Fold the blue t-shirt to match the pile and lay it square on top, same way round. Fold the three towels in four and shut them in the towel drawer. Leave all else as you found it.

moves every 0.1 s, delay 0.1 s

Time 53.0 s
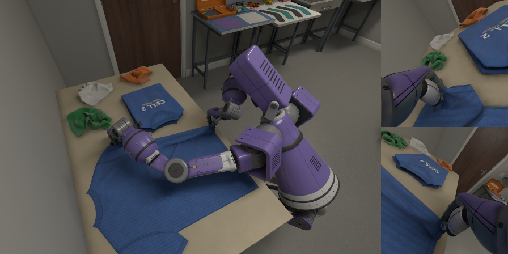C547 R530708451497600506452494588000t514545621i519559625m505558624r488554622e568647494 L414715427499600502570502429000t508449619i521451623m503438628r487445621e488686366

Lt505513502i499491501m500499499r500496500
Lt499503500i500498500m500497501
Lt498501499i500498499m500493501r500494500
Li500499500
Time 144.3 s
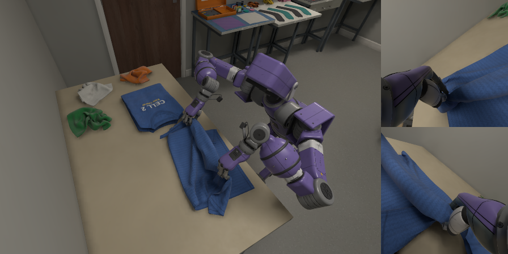C547 R507708454499600499420498440002t511547620i521559625m504568628r488577622e524668545 L538692370498600499588502547000t511451620i519442625m503443626r488449622e612679339

B483500500
B483500500
B484500500
B485500500
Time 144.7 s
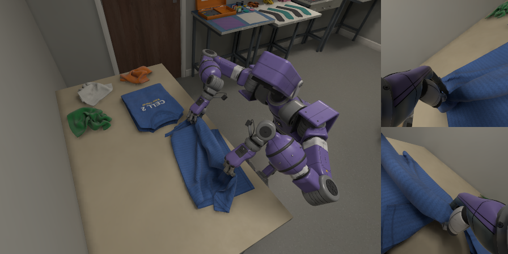C547 R514708457499600499420498440002t511547620i521559625m504568628r488577622e530668548 L544692373498600499588502547000t511451620i519442625m503443626r488449622e619679342

B485500500
B486500500
B487500500
B488500500
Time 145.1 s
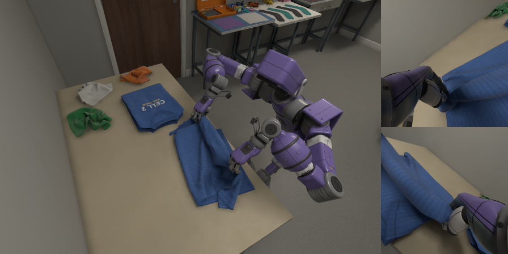C547 R519708460499600499420498440002t511547620i521559625m504568628r488577622e535668551 L550692376498600499588502547000t511451620i519442625m503443626r488449622e624679345

B488500500
B489500500
B490500500
B490500500
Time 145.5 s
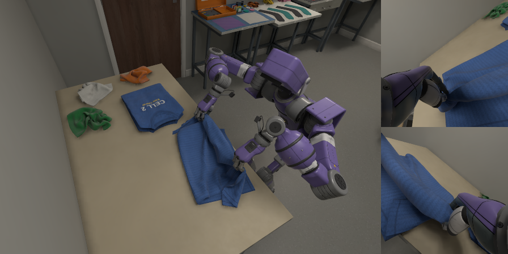C547 R523708462499600499420498440002t511547620i521559625m504568628r488577622e539668554 L554692378498600499588502547000t511451620i519442625m503443626r488449622e628679348

B491500500
B492500500
B494500500
B495500500
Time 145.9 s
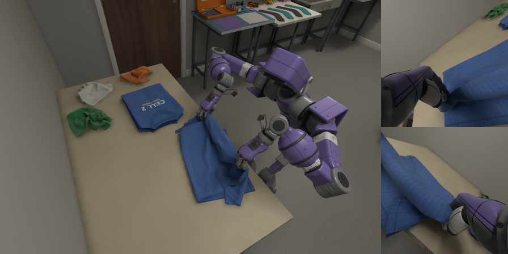C547 R527708464499600499420498440002t511547620i521559625m504568628r488577622e543668555 L557692380498600499588502547000t511451620i519442625m503443626r488449622e632679349

B495500500
B496500499
B497500499
hold
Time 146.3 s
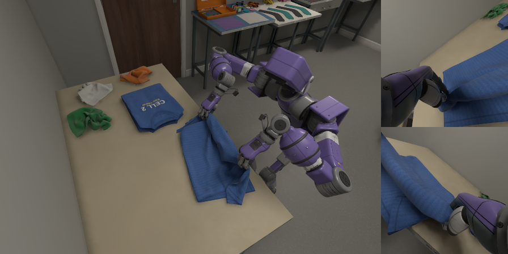C547 R528708465499600499420498440002t511547620i521559625m504568628r488577622e544668556 L559692381498600499588502547000t511451620i519442625m503443626r488449622e633679350

hold
hold
R501499501500500500500
hold
hold
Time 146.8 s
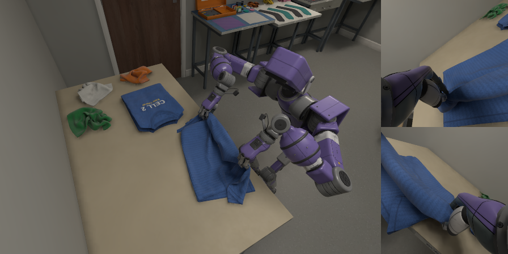C547 R528708465499600498420498440002t511547620i521559625m504568628r488577622e545668557 L559692381498600499588502547000t511451620i519442625m503443626r488449622e633679350

hold
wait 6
B498500500
B497500500
B496500500
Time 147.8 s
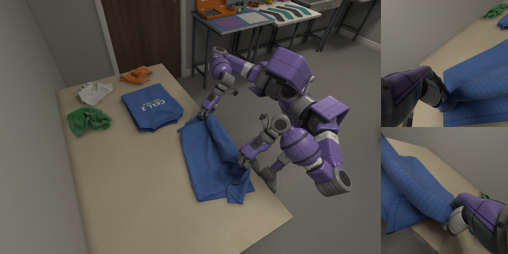C547 R528708465499600498420498440002t511547621i521559625m504568628r488576622e545668557 L559692382498600499588502547000t511451620i519442625m503443626r488449622e633679351

B495500500
B494500500
R506498502 B493500500
B492500500
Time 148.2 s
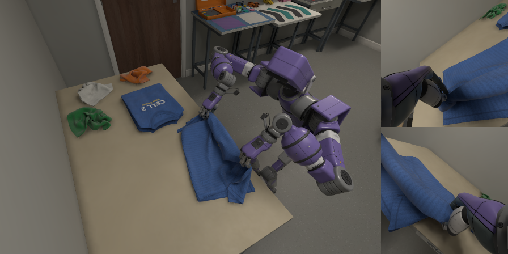C547 R530708466499600498420498440002t511547620i521559625m504568628r488577622e547668558 L561692383498600499588502547000t511451620i519442625m503443626r488449622e635679351

B491500500
B490500500
B490500500
B489500500
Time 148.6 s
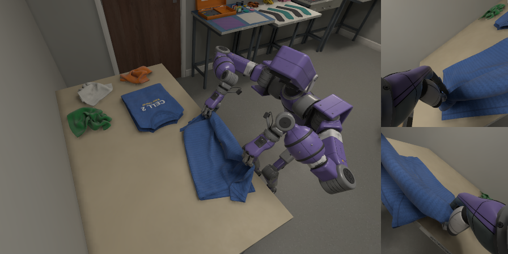C547 R533708468499600498420498440002t511547620i521559625m504568628r488577622e550668559 L564692384498600499588502547000t511451620i519442625m503443626r488449622e638679353

B488500500
B487500500
B486500500
B485500500
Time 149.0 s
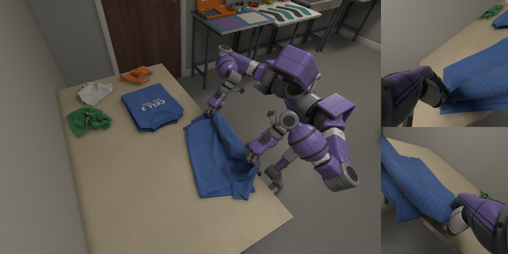C547 R538708470499600498420498440002t511547620i521559625m504568628r488577622e554668562 L569692387498600499588502547000t511451620i519442625m503443626r488449622e643679355

B484500500
B484500500
B484500500
B483500500
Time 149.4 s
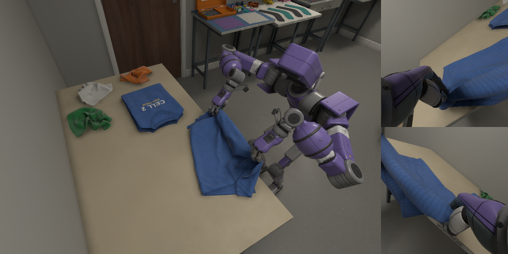C547 R543708473499600498420498440002t511547620i521559625m504568628r488577622e559668565 L575692390498600499588502547000t511451620i519442625m503443626r488449622e648679359

B483500500
B482500500
B482500500
B482500500
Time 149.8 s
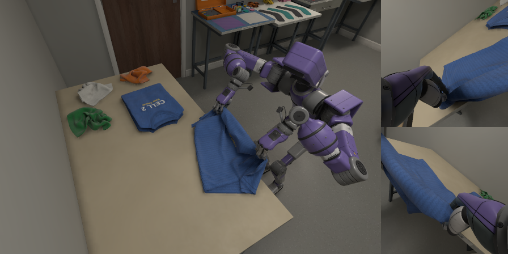C547 R549708476499600498420498440002t511547620i521559625m504568628r488577622e566668568 L580692393498600499588502547000t511451620i519442625m503443626r488449622e654679362

B482500500
B481500500
B481500499
B482500499
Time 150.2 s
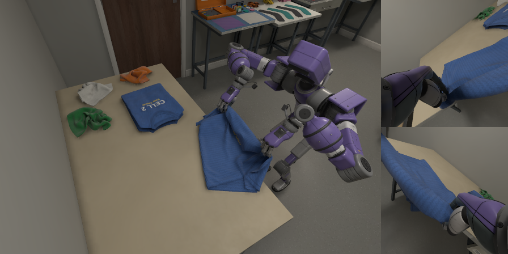C547 R556709480499600498420498440002t511547620i521559625m504568628r488577622e572668572 L587692397498600499588502547000t511451620i519442625m503443626r488449622e661679365

B482500500
Rr499493498 B482500501
B482500500
B483500500
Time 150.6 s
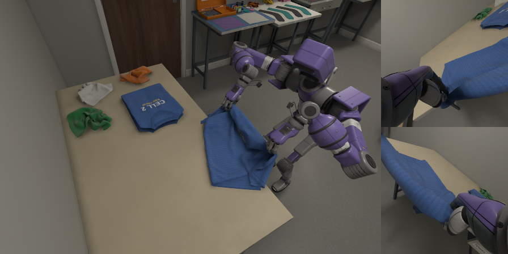C547 R563708484499600498420498440002t511547620i521559625m504568628r488577622e579668575 L594692400498600499588502547000t511451620i519442625m503443626r488449622e668679369

Rr500494499 B483500500
B484500500
B484500500
Rr500494499 B484500500
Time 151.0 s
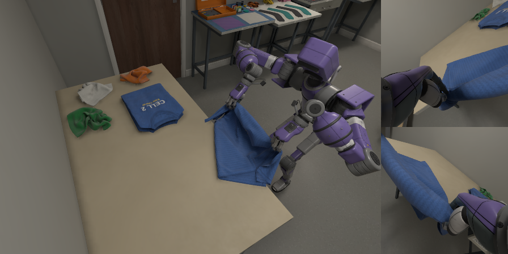C547 R569708487499600498420498440002t511547620i521559625m504568628r488578622e585668579 L600692404498600499588502547000t511451620i519442625m503443626r488449622e674679372

B485500500
B486500500
B486500500
B487500500
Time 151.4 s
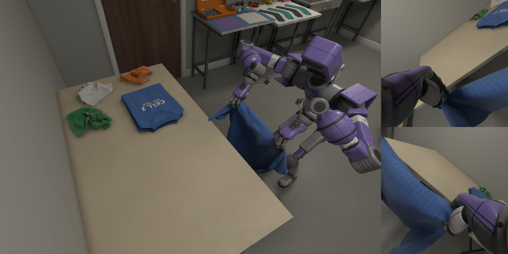C547 R574709490499600498420498440001t511547620i521559625m504567628r488577622e590668582 L605692407498600499588502547000t511451620i519442625m503443626r488449622e679679375

Rr500495499 B488500500
Rr500496500 B489500500
Rr500496500 B491500500
Rr500497500 B492500500
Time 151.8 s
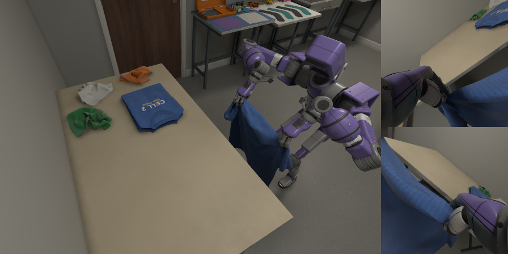C547 R580708493499600499420498440001t511546621i521559625m504565627r488569621e595668584 L610692409498600499588503547000t511451620i519442625m503443626r488449622e683679378

Rr500496500 B492500500
B493500500
Rr500497499 B494500500
Rr500496499 B495500500
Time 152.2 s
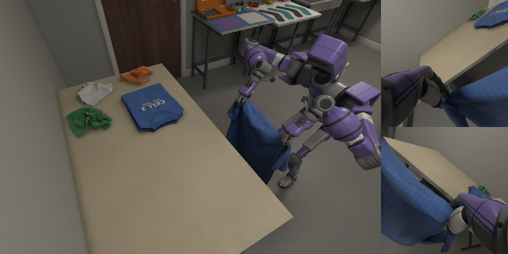C547 R582708495499600499420498440001t511546621i521559625m504565627r488566621e598668586 L613692411498600498588503547000t511451620i519442625m503443626r488449622e686679379

B496500500
B497500500
hold
Rr500497500
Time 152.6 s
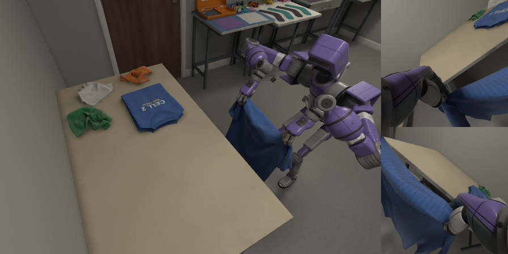C547 R584708495499600499420498440001t511546621i521559625m504565627r488564620e599668586 L614692411498600498588503547000t511451620i519442625m503443626r488449622e688679380

hold
Rt508526485
Rr500496499
hold
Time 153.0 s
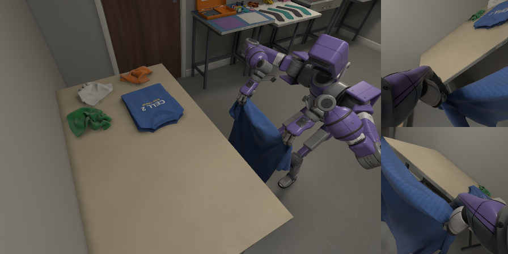C547 R584708495499600499420498440001t511546621i521559625m504565627r488563621e599668586 L614692411498600499588503547000t511451620i519442625m503443626r488449622e688679380

hold
Rr500497499
hold
hold
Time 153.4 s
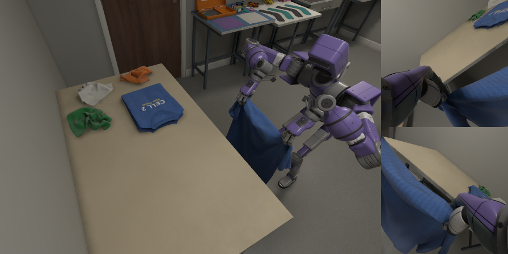C547 R584708495499600499420498440001t511546621i521560625m504565627r487561620e599668586 L614692411498600499588503547000t511451620i519442625m503443626r488449622e688679380

hold
hold
hold
hold
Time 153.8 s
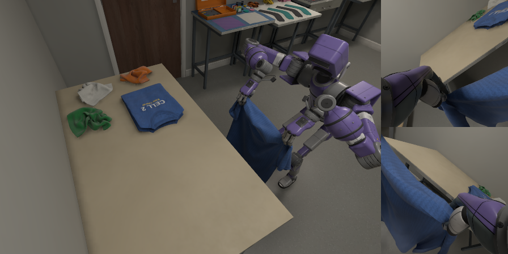C547 R584708495499600499420498440001t511546621i521560625m504565627r487561620e599668586 L614692411498600499588503547000t511451620i519442625m503443626r488449622e688679380

hold
hold
hold
hold
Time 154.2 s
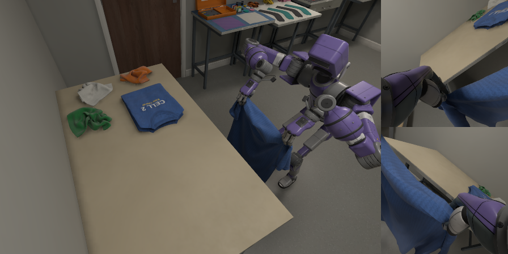C547 R584708495499600499420498440001t511546621i521560625m504565627r487561620e599668586 L614692411498600499588503547000t511451620i519442625m503443626r488449622e688679380

hold
hold
hold
hold
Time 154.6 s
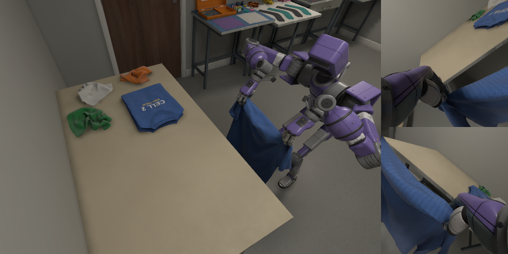C547 R584708495499600499420498440001t511546621i521560625m504565627r487561620e599668586 L614692411498600499588503547000t511451620i519442625m503443626r488449622e688679380

hold
hold
hold
hold
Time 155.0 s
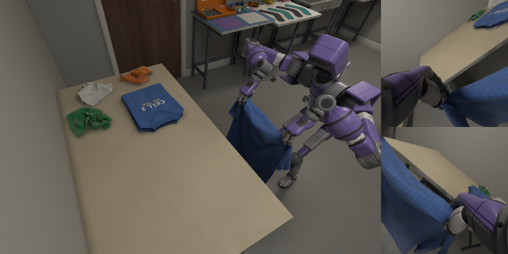C547 R584708495499600499420498440001t511546621i521560625m504565627r487561620e599668586 L614692411498600499588503547000t511451620i519442625m503443626r488449622e688679380

R497498499 L499499499
R494496497499500501500 L497499498499500501500
R491493495498501502500 L495498496499500502500
R488491494498501503500 L494497495499500503500
